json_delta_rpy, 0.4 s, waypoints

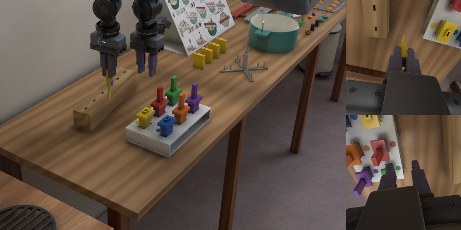R 392 53 186, -1 0 -100, 100 -2 -1, 30. L 453 170 214, 0 0 -100, -100 -4 0, 11. Base. Camera -379 1350 969, 39 -75 -53, -88 -48 4

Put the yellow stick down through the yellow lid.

{"right": {"position": {"x": 147.9, "y": -26.8, "z": -38.2}, "rotation": {"roll": 0.1, "pitch": -0.4, "yaw": 7.3}}, "left": {"position": {"x": -111.5, "y": -22.3, "z": -5.6}, "rotation": {"roll": 0.1, "pitch": 0.0, "yaw": -5.2}, "grip": 0.00}, "base": {"forward": 0.0, "left": -0.1, "turn_left": 0.0}}
